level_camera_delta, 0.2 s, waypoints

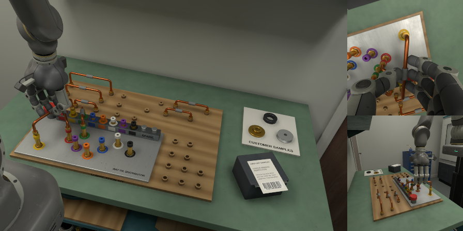R -309 630 724, -7 100 5, -86 -9 51, 8, tips 0 -17 175, 30 12 178, 0 15 178, -30 11 179. Base. Camera 758, 6 65 75, 100 -9 0

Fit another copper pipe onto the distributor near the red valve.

R500503500500500500492t500509496i500496498m500496499r500494498 B501500500
